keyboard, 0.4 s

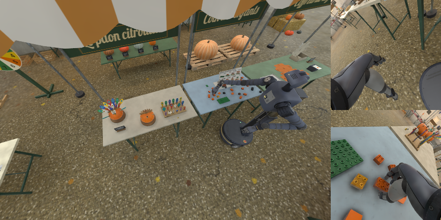R 768 1432 1249, 0 100 0, -80 0 -60, 24, tips 15 19 124, 15 74 126, 6 43 74, -10 41 66, -21 39 59. L 1068 1464 601, 6 100 1, 99 -6 -10, 96, tips 15 12 123, 21 -106 124, 4 -106 125, -13 -107 122, -28 -104 102. Base. Camera 2259, -3 83 55, 100 4 0

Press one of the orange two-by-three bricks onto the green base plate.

R> f5 w1 x10 thumb 0 5 0 index 0 -6 0
